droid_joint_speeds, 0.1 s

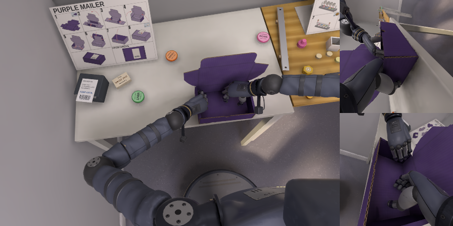R joints 73 34 -106 94 71 -29 4, 502 -45 839, 0 1 -100, 44 90 0, 41, tips 17 14 126, 21 70 126, 3 70 125, -13 70 121, -27 72 109. L joints 44 49 -80 105 23 -18 -19, 524 109 846, 70 -3 -71, -3 100 -7, 4, tips 14 -37 123, 22 -55 124, 4 -57 127, -12 -58 122, -28 -59 109. Torso joints 751. Base. Camera 137 198 1772, 35 4 -94, -11 -99 -8

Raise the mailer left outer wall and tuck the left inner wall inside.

[0.01, -0.13, 0.04, -0.25, 0.19, -0.01, -0.18, 0.60, -0.002, 0.020, -0.003, 0.000, 0.000, 0.000, 0.000, 0.000, 0.000, 0.000, 0.000, 0.000, 0.000, 0.003, 0.010, 0.47, -0.07, -0.44, -0.29, 0.45, 0.25, -0.18, 1.00, 0.000, 0.000, 0.000, 0.000, 0.000, 0.000, 0.000, 0.000, 0.000, 0.000, 0.000, 0.000, 0.000, 0.000, 0.000, 0.000, 0.000, 0.000, 0.00]
